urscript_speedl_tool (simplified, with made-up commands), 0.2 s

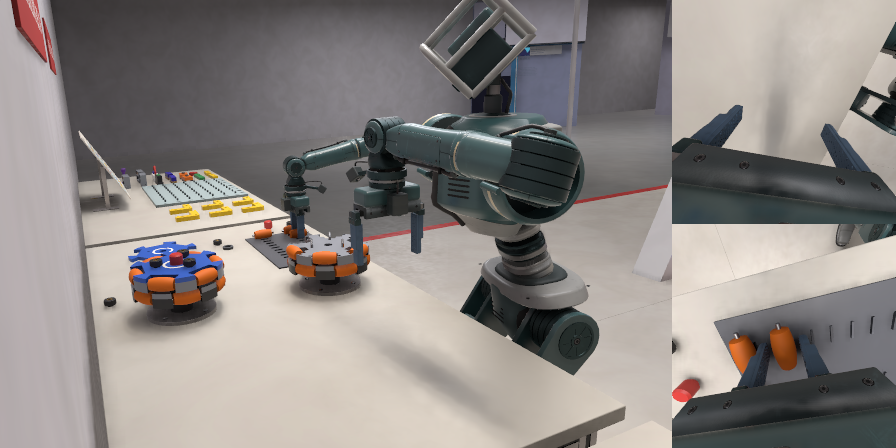R -137 463 1666, 0 100 0, 42 0 -91, 42. L 82 307 951, 0 100 1, 90 0 44, 110. Base. Camera 480, -1 26 97, 100 4 0

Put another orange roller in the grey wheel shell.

right: speedl(in_tool([0.000, 0.000, -0.002, 0.00, 0.00, 0.00]), a=5)
right: rq_move(250)
left: speedl(in_tool([0.000, 0.000, 0.000, 0.00, 0.00, 0.00]), a=5)
left: rq_move(0)
set_base([0.000, 0.000, 0.00])
